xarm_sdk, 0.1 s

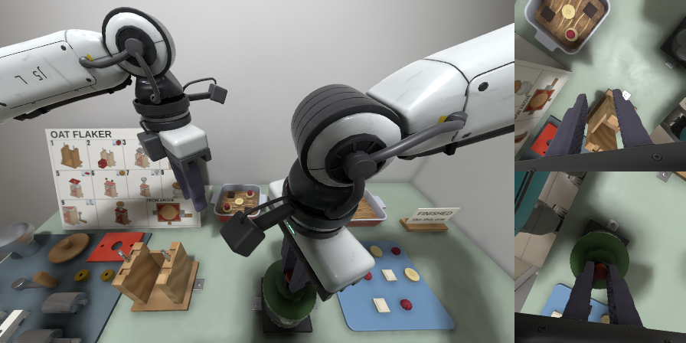R 277 -54 1001, 1 0 -100, 92 40 1, 19. L 400 141 1052, 1 0 -100, -68 -73 -1, 36. Base. Camera 155 2 1318, 79 2 -62, 3 -100 0
right.set_servo_cartesian([277.4, -54.1, 1001.4, 179.5, 0.1, 113.5])
right.set_gripper_position(123)
left.set_servo_cartesian([399.8, 140.6, 1052.0, -179.6, -0.2, -43.0])
left.set_gripper_position(241)
base.move(0.0, 0.0, 0.0)

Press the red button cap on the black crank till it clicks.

right.set_servo_cartesian([277.5, -55.1, 988.4, 179.8, 0.1, 113.5])
right.set_gripper_position(1)
left.set_servo_cartesian([400.8, 140.6, 1051.1, -179.7, -0.2, -43.0])
base.move(-0.2, 0.0, 0.0)
